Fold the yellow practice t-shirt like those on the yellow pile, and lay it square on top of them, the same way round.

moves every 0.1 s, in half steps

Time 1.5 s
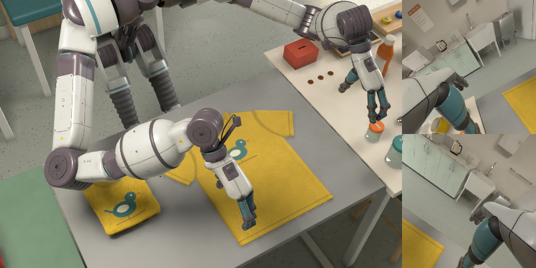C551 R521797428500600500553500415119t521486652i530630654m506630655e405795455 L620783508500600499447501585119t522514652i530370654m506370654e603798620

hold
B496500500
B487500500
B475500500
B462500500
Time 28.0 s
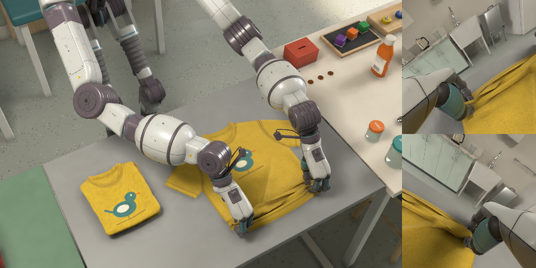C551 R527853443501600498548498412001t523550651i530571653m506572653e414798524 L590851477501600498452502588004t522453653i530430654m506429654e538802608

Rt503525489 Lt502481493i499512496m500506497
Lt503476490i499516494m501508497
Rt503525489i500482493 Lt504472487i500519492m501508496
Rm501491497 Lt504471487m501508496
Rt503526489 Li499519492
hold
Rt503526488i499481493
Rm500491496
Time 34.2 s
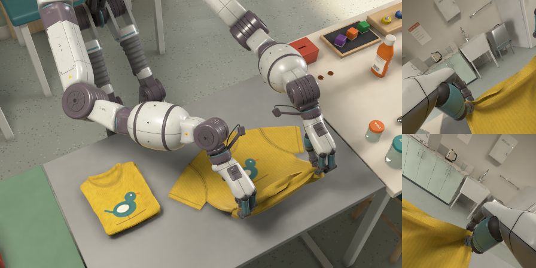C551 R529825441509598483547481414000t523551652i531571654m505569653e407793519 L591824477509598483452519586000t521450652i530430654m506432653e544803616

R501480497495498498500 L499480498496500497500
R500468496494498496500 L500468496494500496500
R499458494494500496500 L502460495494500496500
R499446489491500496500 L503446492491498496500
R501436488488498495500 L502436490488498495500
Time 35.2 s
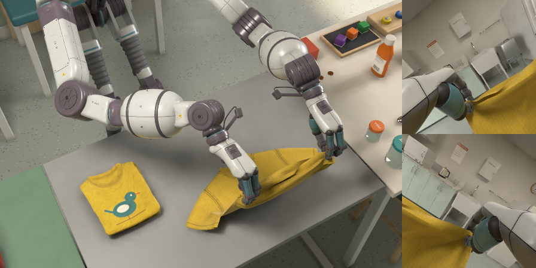C551 R530797435519592467546462420000t523551652i531571654m505569654e403787515 L593795472519592467454538580000t521450652i530430654m506432653e547798615

R504432485487498493500i498479491 L505434488487500493500
R504434487488500495500 L507434487487500493500
R505434488490500494500 L507434487489500492500
R508432489487500493500 L509432487487500493500
R507434487487500493500e503476492 L509434487487500493500
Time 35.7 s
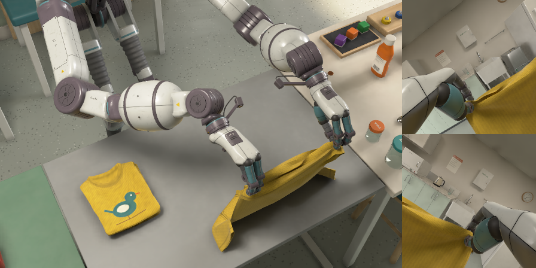C551 R532779431524587457544451425000t522552652i529571654m505569654e404782513 L595778468525587457457549575000t521450652i530430654m506432653e547794612

R509434487487500493500e504472491 L509434487487500493500
R508432485487500493500 L508432485487500493500
R508436485487500493500 L508436485488500495500e505472488
R510434484487500493500 L510434484487500493500
R510434484487500493500 L512434485487498493500
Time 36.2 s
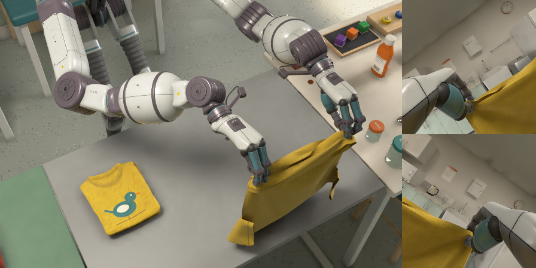C551 R535761427529580448541441431000t522552652i529572654m505569654e406775511 L598760464530580448460559570000t521450652i530430654m506432653e548787609

R511436486489500492500 L510436484487500493500
R510438484489500492500 L510438484490500494500
R511444486490500494500e512474496 L508446485490500494500
R509454487491500496500e509476496 L507452487490500494500i499520491
R507458487491500496500e508480498 L507460487491500496500
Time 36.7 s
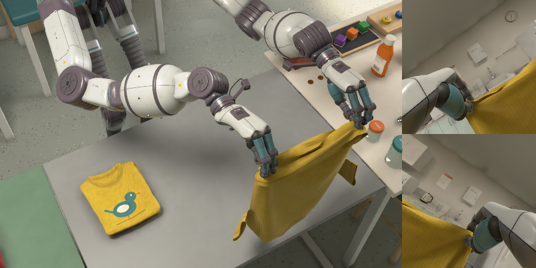C551 R538747423534574442537433436000t522552652i529572654m505569654e410768511 L600746460534574442463567564000t521450652i529430654m506432653e548781605

R506466490491500496500 L508462489494500496500
R505468493 L506468490494500496500
R504478494496500497500 L504480494
R504480494496500497500 L504484496496500497500
L502488499
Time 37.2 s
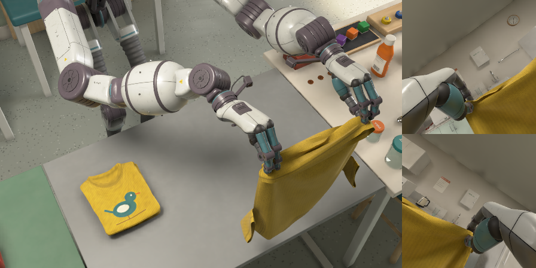C551 R539740421536571439536429439000t522552652i529572654m505569654e412765511 L602739458535571439465571561000t521450652i529430654m506432653e548777602

R500496500 L500496500
hold
hold
hold
hold
